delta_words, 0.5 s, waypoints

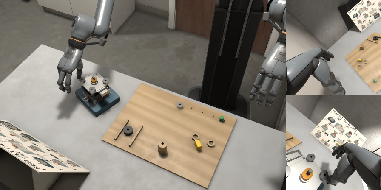R -295 909 824, -9 98 -15, -47 -17 -87, 70, tips 10 5 123, 28 92 125, 6 92 124, -13 40 67. L 331 722 626, 0 100 0, 56 0 83, 96, tips 17 13 122, 29 -106 123, 6 -107 125, -18 -107 121. Base. Camera 1038, -3 77 64, 100 3 0

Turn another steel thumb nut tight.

R right 19 near 17 tipaway 0 open 9t508491500i500500500m500500500r500500500 L right 2 tipaway 0
